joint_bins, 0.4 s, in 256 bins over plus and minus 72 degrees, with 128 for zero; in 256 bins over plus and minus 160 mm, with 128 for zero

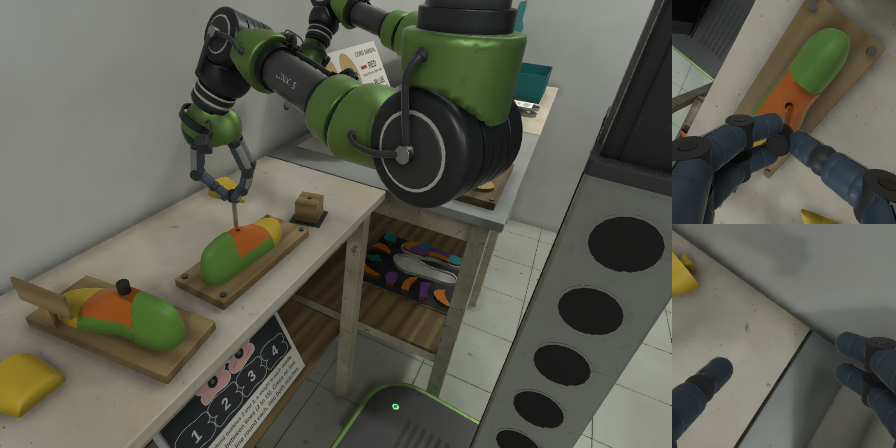R joints 12 17 82 37 -109 31, 620 -231 1022, 47 19 -86, 68 -71 21, 70, tips 0 -44 146, 12 43 147, -12 43 147. L joints -14 -10 111 -23 -80 -131, 417 160 978, -12 -10 -99, 82 56 -16, 4, tips 0 11 144, 12 -9 146, -12 -10 146. Torso joints 816. Base. Camera -56 574 1312, 45 -71 -54, -83 -56 5

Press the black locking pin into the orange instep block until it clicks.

128 128 128 128 128 128 142 128 128 128 128 128 128 128 128 128 128 128 126 128 130 129 0 128 128 128 128 128 128 128 128 128 128 128 128 128
